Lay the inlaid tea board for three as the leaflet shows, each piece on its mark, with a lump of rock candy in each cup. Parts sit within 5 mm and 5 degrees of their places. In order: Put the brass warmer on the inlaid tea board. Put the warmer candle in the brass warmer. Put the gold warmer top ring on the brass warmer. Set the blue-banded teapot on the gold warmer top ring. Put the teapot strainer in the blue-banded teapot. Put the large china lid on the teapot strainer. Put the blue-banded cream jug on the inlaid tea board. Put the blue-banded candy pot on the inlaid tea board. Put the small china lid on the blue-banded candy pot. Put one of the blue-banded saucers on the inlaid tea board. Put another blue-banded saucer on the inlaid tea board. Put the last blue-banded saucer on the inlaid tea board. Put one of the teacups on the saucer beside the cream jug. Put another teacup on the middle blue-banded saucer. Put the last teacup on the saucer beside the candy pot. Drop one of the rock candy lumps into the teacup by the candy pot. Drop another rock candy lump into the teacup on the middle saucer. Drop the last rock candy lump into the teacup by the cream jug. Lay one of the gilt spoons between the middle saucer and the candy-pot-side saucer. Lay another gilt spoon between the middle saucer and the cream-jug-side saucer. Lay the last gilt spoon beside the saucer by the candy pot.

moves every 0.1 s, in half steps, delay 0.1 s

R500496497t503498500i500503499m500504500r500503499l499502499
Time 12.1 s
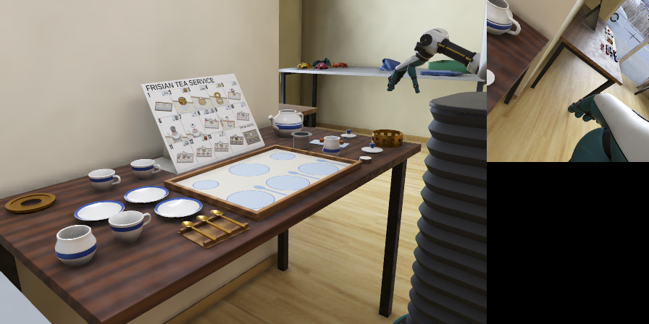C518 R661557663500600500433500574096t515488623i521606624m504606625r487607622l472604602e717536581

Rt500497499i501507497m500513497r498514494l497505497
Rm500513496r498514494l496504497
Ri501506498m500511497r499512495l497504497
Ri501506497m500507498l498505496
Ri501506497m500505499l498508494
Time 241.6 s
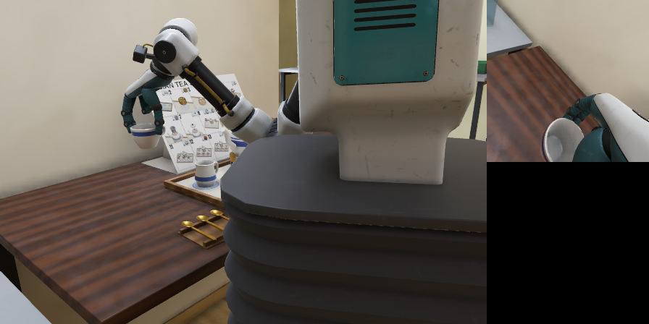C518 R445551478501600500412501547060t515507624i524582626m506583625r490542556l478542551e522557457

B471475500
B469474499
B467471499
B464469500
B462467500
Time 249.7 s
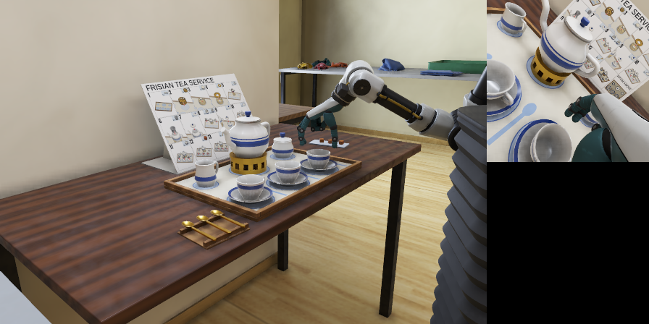C518 R555578540500600500411500546080t515499625i524595625m507593625r490540566l478539559e647564509

Rt500491498i493508498m500461459
Rt500493499m502476461
Ri498502499
hold
Rm500500497
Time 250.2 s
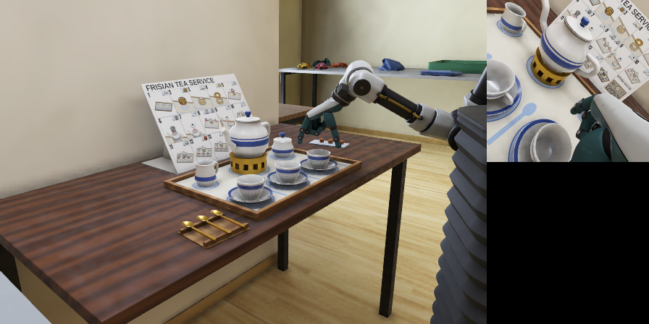C518 R555578540500600500411500546072t515488623i515605624m506544578r490540566l478539559e647564509

hold
R501492501500504500500t500513501i500485502
R507478513500518500500t500516501i500481502
R515470530500530500500t500515501i500484501
R522476546500538500500t500512500i500488500
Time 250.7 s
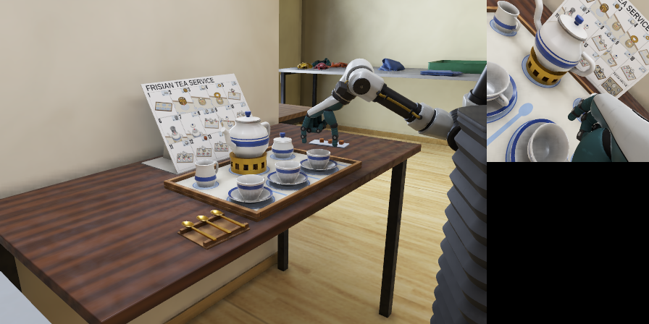C518 R556576541500600500414500552050t515501624i515589625m506544575r490540566l478539559e646564509

R528490556500540500500t500514500i500488500
R531496562500540500500t500513500i500488500
R531496562500540500500t500511500i500488500
R530496560501540499500t500509500i500495500
R530496560501542499500t500508500i500495500
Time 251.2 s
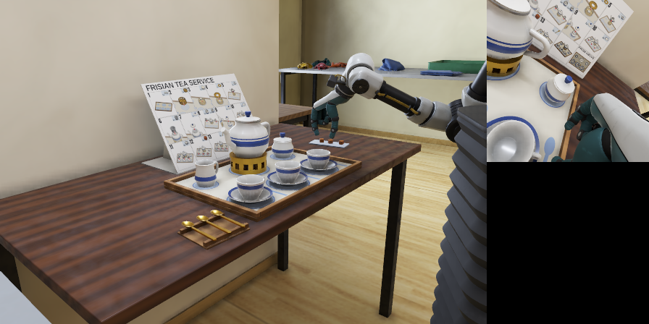C518 R563574556500600499436500577024t515519625i516572626m506544575r490540566l478539559e650560519

R530496560503542500500t500502499i500494499m500500499
R530496560501540501500t500499500i499499500
R530498560500540500500t500506499i500494499
R530498560500540500500t500499500i499500500
R531496562501542499500t500505499i500495499
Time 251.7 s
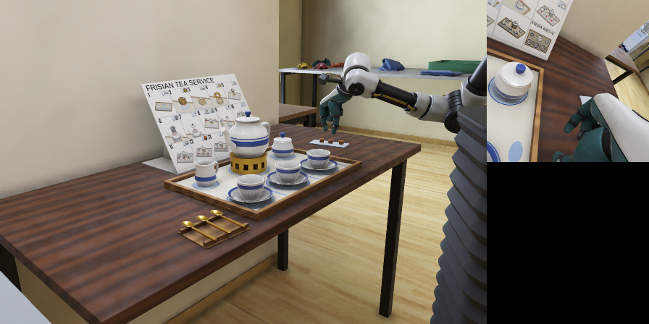C518 R570575571500600499465500594014t515526624i515567625m506544574r490540566l478539559e652555527

R530496560501540499500t500499501i500502501m500500501
R530494560501540499500t500504499i500496499m501500500
R530496560500542500500t500499501i500502501m500500501
R530496560500542500500
R531496562500540500500
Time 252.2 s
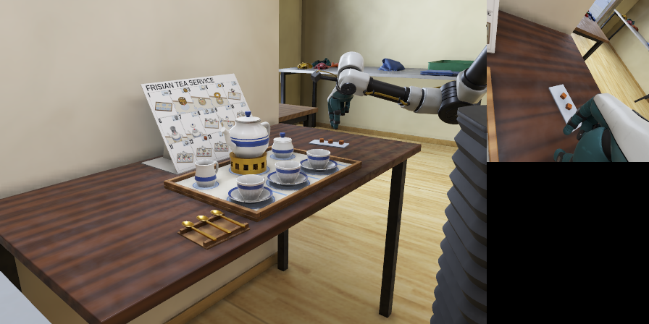C518 R577575586500600500500500600013t515527624i515566625m506543574r490540566l478539559e651550534

R530498560501540499500i500501500
R531498562501540499500
R530500560501540499500
R530500560501540501500
R530504560501542501500
